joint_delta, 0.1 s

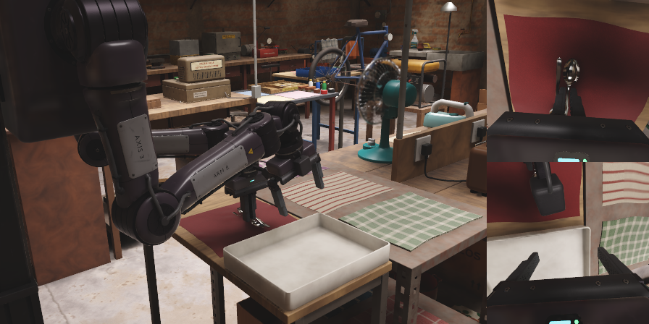R joints 2 2 -7 108 -7 -92 -76, 510 -179 121, 31 0 -95, 95 0 31, 110. L joints 17 -7 -25 74 -29 -90 -36, 487 -4 20, 4 0 -100, -100 1 -4, 8. Torso joints 867. Base. Camera -176 -902 526, 56 77 -30, 80 -59 -3

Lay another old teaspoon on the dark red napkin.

L501501498500501500501511 B500500500
